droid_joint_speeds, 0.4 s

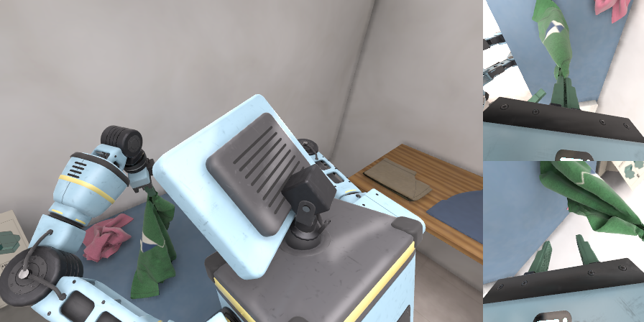R joints 115 23 -94 133 35 -85 -43, 449 11 275, 76 31 -56, 10 80 59, 48. L joints 123 34 -73 88 101 -100 130, 528 152 392, 12 -21 -97, 94 -28 17, 2. Torso joints 456. Base. Camera -85 290 911, 64 -51 -57, -61 -79 2

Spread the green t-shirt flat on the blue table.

[0.05, 0.13, -0.34, 0.12, -0.59, 0.25, -0.33, 0.56, 0.03, -0.05, -0.03, 0.03, -0.01, 0.06, 0.30, 1.00, -0.002, 0.000, 0.000, 0.000]
